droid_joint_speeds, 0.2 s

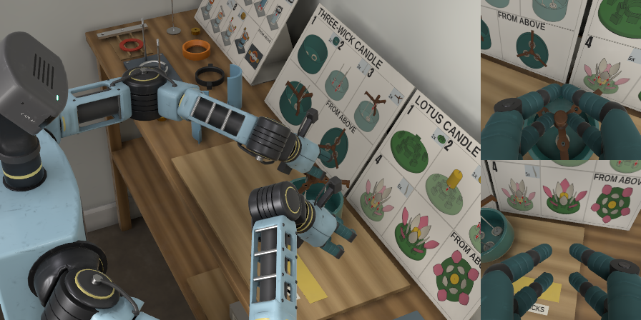R joints 60 43 -52 117 -137 84 -43, 568 -138 180, 68 14 -72, 20 -98 0, 18, tips 19 -17 131, 19 17 131, -19 17 131, -19 -17 131. L joints 84 16 -83 82 -143 92 -5, 645 85 166, 67 29 -68, 39 -92 -1, 0, tips 19 7 130, 19 -7 131, -19 -14 131, -19 14 131. Torso joints 652. Base. Camera -13 -987 1188, 32 71 -63, 91 -41 0

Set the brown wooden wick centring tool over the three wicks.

[0.00, 0.00, 0.00, 0.00, 0.00, 0.00, 0.00, 0.84, 0.000, 0.000, 0.000, 0.000, 0.000, 0.000, 0.000, 0.000, 0.000, 0.000, 0.000, 0.000, -0.03, 0.01, -0.02, 0.01, -0.02, -0.02, 0.02, 1.00, 0.000, 0.000, 0.000, 0.000, 0.000, 0.000, 0.000, 0.000, 0.000, 0.000, 0.000, 0.000, 0.000, 0.000, 0.000, 0.00]
